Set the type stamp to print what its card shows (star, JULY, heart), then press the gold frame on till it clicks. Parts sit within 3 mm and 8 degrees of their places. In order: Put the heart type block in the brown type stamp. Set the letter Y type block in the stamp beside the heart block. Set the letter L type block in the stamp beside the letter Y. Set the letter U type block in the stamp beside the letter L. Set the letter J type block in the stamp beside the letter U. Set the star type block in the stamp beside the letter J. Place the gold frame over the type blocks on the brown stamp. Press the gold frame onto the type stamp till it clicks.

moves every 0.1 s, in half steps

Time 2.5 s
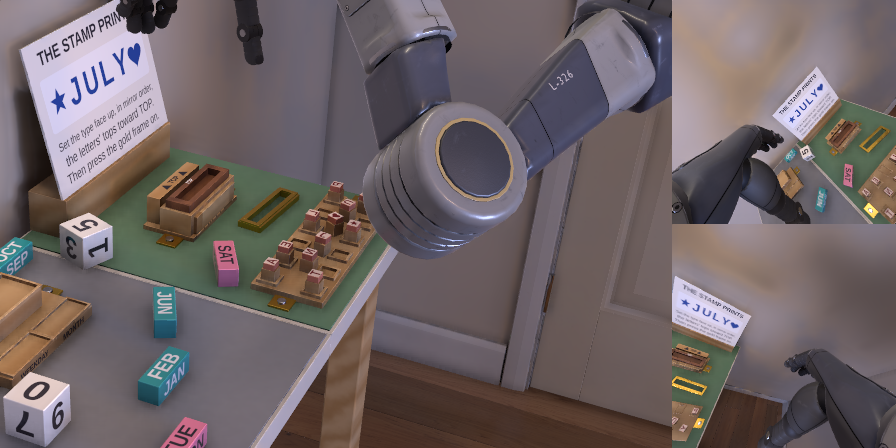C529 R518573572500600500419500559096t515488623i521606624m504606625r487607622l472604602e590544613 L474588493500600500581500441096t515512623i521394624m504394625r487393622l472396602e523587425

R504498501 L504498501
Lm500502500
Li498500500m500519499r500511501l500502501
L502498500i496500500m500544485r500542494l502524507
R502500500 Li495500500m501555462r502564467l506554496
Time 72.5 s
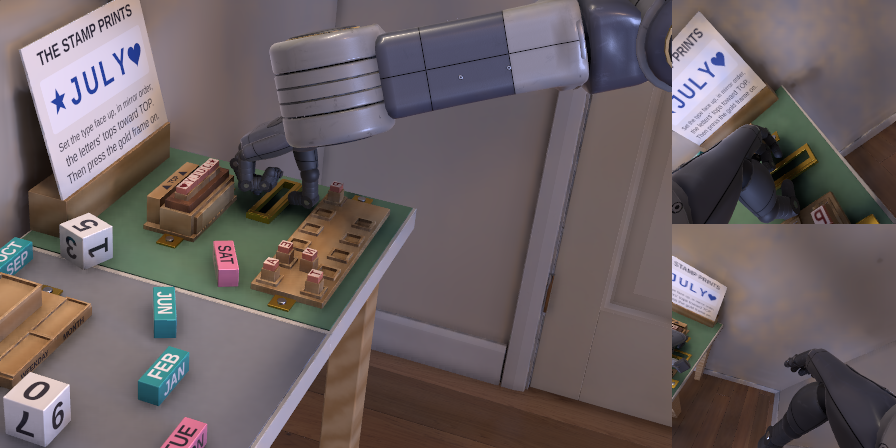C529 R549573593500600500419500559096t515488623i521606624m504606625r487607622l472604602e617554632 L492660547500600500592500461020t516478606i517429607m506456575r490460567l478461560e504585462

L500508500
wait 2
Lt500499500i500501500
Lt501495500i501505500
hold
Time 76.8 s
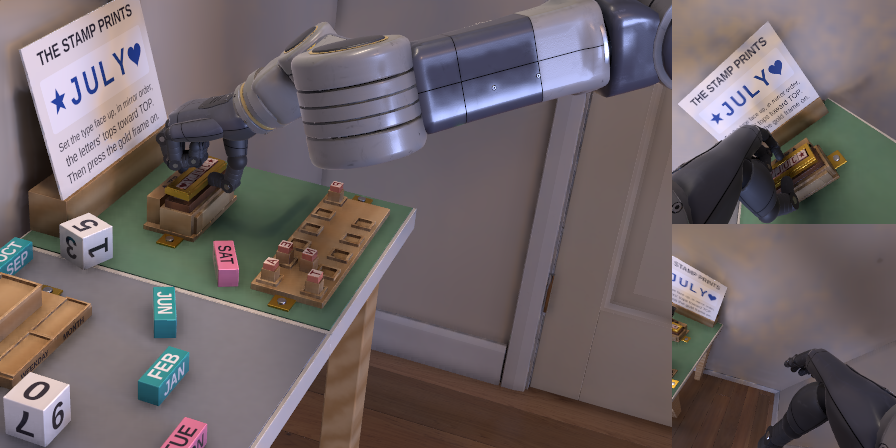C529 R549573593500600500419500559096t515488623i521606624m504606625r487607622l472604602e617554632 L469649536487599508592515464015t517474606i517433608m506455562r490458556l478458551e508580446

L500506500491500475500e486466523
L504506501494500481500
L504504499496500491500
hold
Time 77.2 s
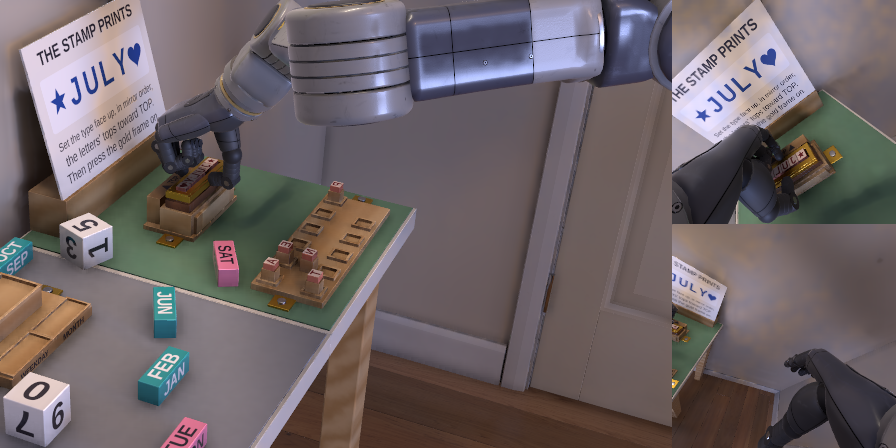C529 R549573593500600500419500559096t515488623i521606624m504606625r487607622l472604602e617554632 L470649536501600503593501463015t517474607i517433607m506455562r490458556l478458551e506575450

hold
Lt500495498i501506498r500499500
Lt500498499i500503499
Lt500501500i500499500r500501500
Lt500502500i500498500r500501500
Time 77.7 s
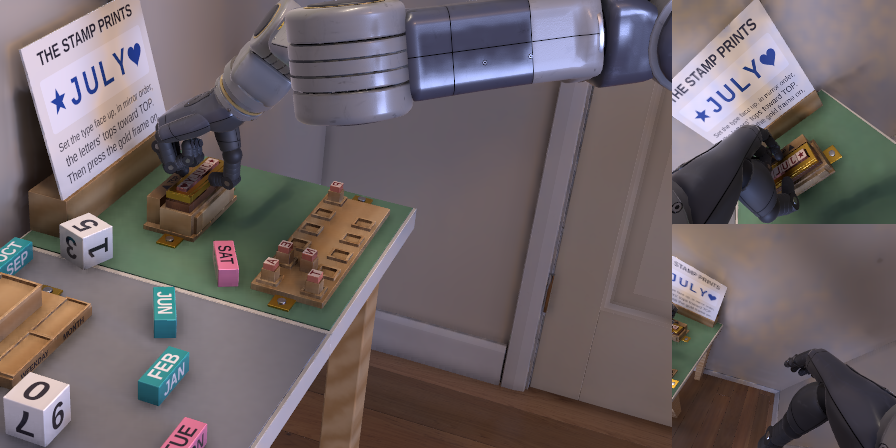C529 R549573593500600500419500559096t515488623i521606624m504606625r487607622l472604602e617554632 L470650537501600503593501463015t518474607i517433607m506455562r490457556l478458551e506575450

L502504498
hold
hold
L504494499
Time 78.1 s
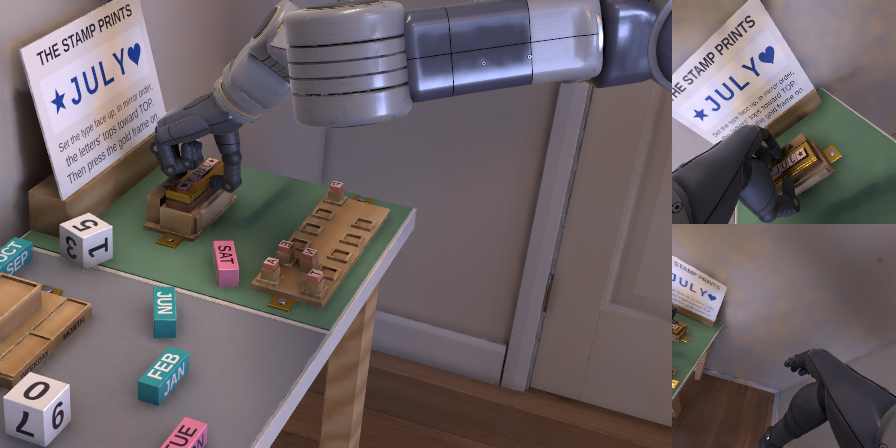C529 R549573593500600500419500559096t515488623i521606624m504606625r487607622l472604602e617554632 L470650536501600503593500463018t517476607i517432607m506455562r490458556l478458551e506575450

L504490499
L502484500498500500500
L500482500494498501500m500501504r500501502l500501501
L500486502i500499501m500502507r500501506l500502505
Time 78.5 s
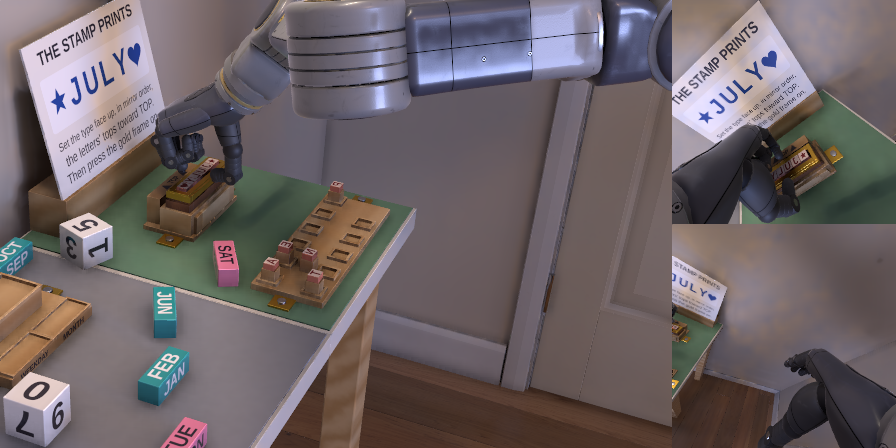C529 R549573593500600500419500559096t515488623i521606624m504606625r487607622l472604602e617554632 L470648536501600501593500464018t517476607i517432607m506455563r490459556l478459551e506573451

Lm500502507r500501505l500502504
Lm500501507l501502504
Lt499500499m500500505r500500502l501501504
Lr500500502
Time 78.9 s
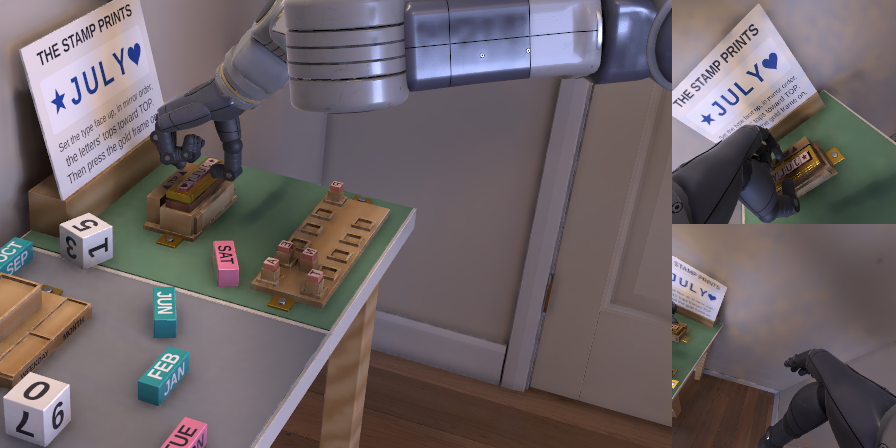C529 R549573593500600500419500559096t515488623i521606624m504606625r487607622l472604602e617554632 L469647536500600500593500464018t517476607i517431608m506457571r490460561l478461556e505573451

Lr500500502l500499503
Lt500498500i500503500m500500501r500500504l500500502
Lt501495500i500505500
Li500505500
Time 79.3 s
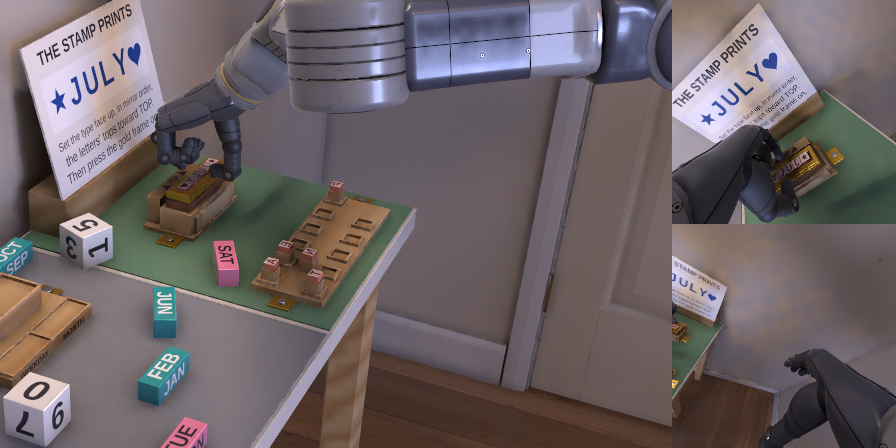C529 R549573593500600500419500559096t515488623i521606624m504606625r487607622l472604602e617554632 L469647536500600500593500464015t517474606i517433608m506457574r490460566l479461559e505573451

hold
Lt500498500i500502500
hold
Lt500502500i501502499
Lt500495498i501508497m500500498r500500498l500499498
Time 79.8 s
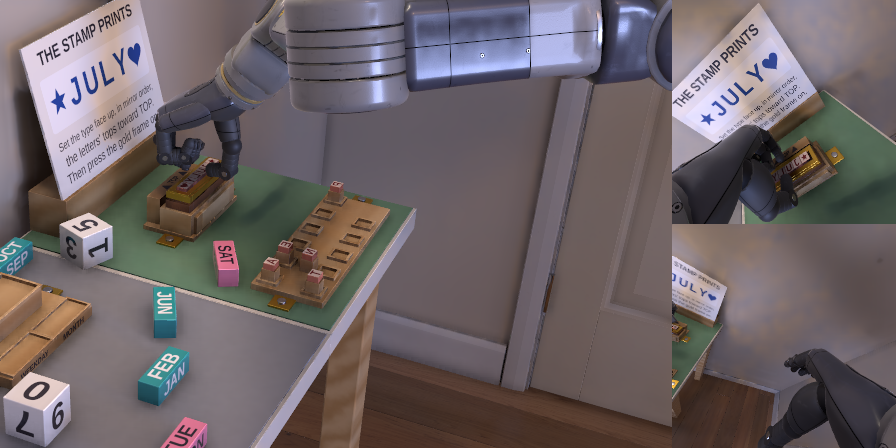C529 R549573593500600500419500559096t515488623i521606624m504606625r487607622l472604602e617554632 L469647536501600500593500464010t517471606i518437607m506457574r490460566l479461560e505573451

Lt501500500i500501500m500499500r499500500l500499500
L502502498t501494498i501505498m500500499r500500498l500500499
L502506498t500501501i499496501m500500502r500500501l501500501
L502508498m500500501
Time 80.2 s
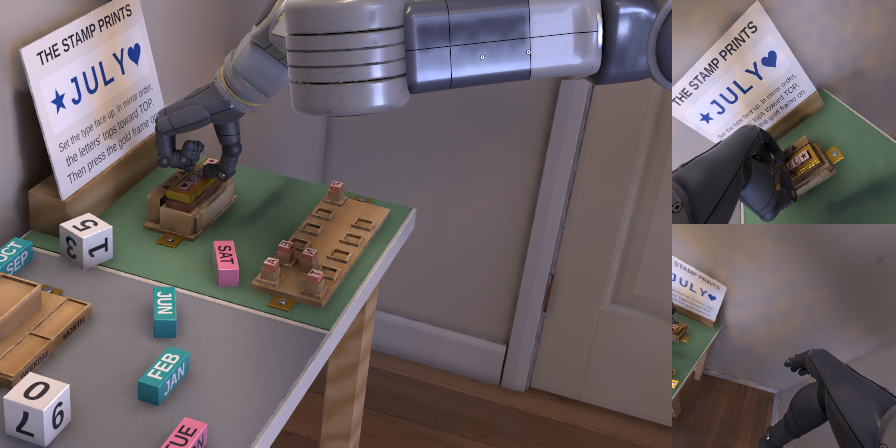C529 R549573593500600500419500559096t515488623i521606624m504606625r487607622l472604602e617554632 L469648536501600500593500464005t518468605i518439607m506457574r490460565l479461559e506574451

L502506500
L502504500498500500500
L502508500i500498502
L502510500i500497502
